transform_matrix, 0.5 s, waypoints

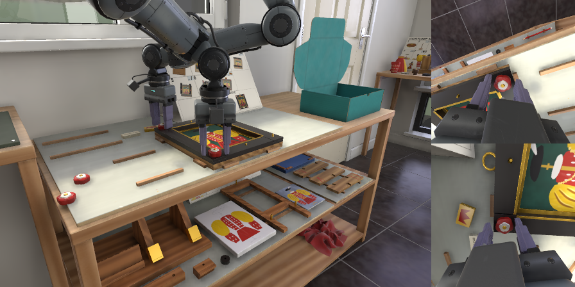R 295 -302 57, 0 0 -100, -81 59 0, 46. L 120 -85 56, 0 0 -100, 99 13 0, 46. Base. Camera 106 572 326, 2 -93 -36, -100 -2 -1
right matrix: -0.592 -0.806 0.003 0.295 -0.806 0.592 0.001 -0.302 -0.003 -0.002 -1.000 0.057; gripper: 0.046
left matrix: -0.126 0.992 0.002 0.120 0.992 0.126 -0.002 -0.085 -0.003 0.002 -1.000 0.056; gripper: 0.046
base: 0.000 0.000 0.000

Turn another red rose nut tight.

right matrix: -0.594 -0.804 0.006 0.296 -0.804 0.594 0.002 -0.301 -0.005 -0.003 -1.000 0.057; gripper: 0.022
left matrix: -0.129 0.992 0.003 0.121 0.992 0.129 0.001 -0.084 0.000 0.003 -1.000 0.056
